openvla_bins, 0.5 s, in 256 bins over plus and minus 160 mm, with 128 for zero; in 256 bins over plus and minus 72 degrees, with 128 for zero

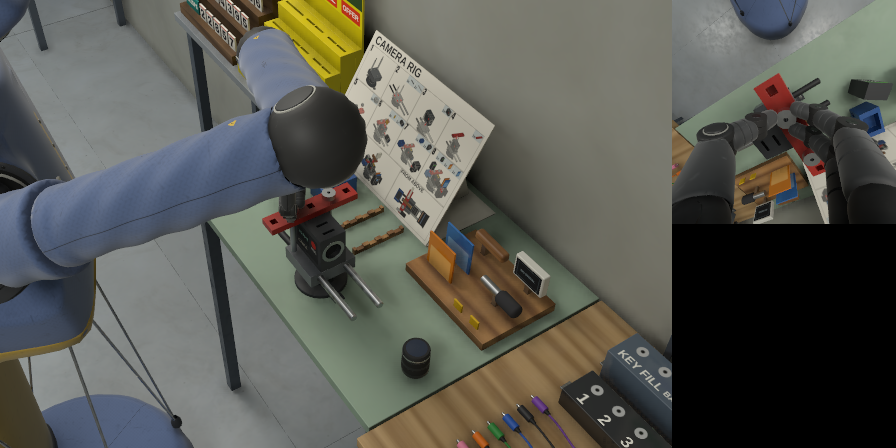R -85 -34 1662, 1 71 71, 2 -71 71, 14, tips 0 -19 176, 15 17 177, -15 17 177. Base. Camera 1342, -1 -71 -70

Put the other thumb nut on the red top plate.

126 127 129 129 176 175 1 128 128 128 128 128 128 128 129 129 128 128 128
